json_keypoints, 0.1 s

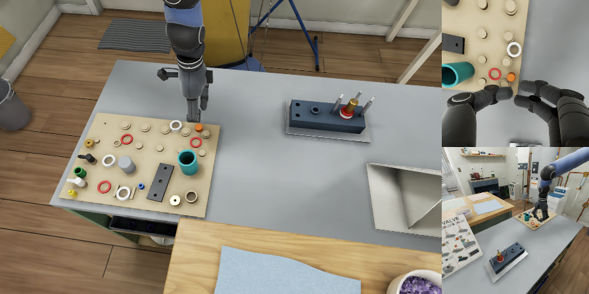R 749 -313 97, 0 0 -100, -94 35 0, 5, tips 0 -16 159, 15 15 160, -15 8 160. Base. Camera 1214 -357 704, -47 11 -88, 26 96 -2
{"arm": {"points": [749.5, -313.0, 216.8, 760.9, -317.6, 96.8, 737.4, -308.7, 96.9], "thumb": [0.0, -15.6, 158.7], "index": [15.2, 15.5, 160.3], "middle": [-15.2, 8.4, 160.5]}, "base": [0.0, 0.0, 0.000]}

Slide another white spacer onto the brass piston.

{"arm": {"points": [749.4, -313.2, 216.6, 758.5, -316.9, 96.6, 739.7, -309.8, 96.7], "thumb": [0.0, -11.6, 158.7], "index": [15.2, 10.5, 160.3], "middle": [-15.2, 7.1, 160.5]}}
